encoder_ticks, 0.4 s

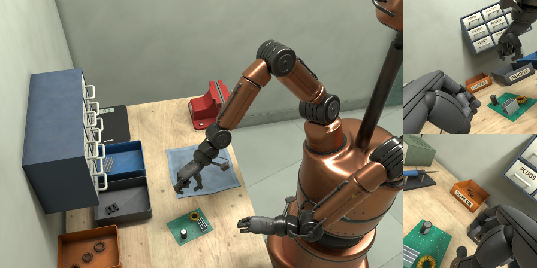R joints 10 22 -18 108 12 -4 -3, 542 -396 1028, 28 16 -95, 80 -58 14, 21, tips 13 16 90, 14 63 92, 5 37 62, -9 34 56. L joints -23 58 -6 93 -61 -43 52, 540 -199 1015, 3 -71 -71, -66 52 -54, 0, tips 18 -37 67, 15 -40 105, 5 -36 62, -8 -34 56. Torso joints 134. Camera 1208 106 2200, -57 -38 -73, -55 83 -1
2159,2297,1845,3272,2184,1997,2011,21,13,16,90,14,63,92,5,37,62,-9,34,56,1785,2703,1985,3101,1351,1564,2636,0,18,-37,67,15,-40,105,5,-36,62,-8,-34,56,134

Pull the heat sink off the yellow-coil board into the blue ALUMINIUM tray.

1964,2449,1646,3190,2207,2096,1995,21,14,16,91,14,63,92,5,37,62,-9,34,56,1715,2849,1947,2856,1132,1622,2798,0,17,-37,67,14,-40,105,5,-37,62,-8,-34,56,134
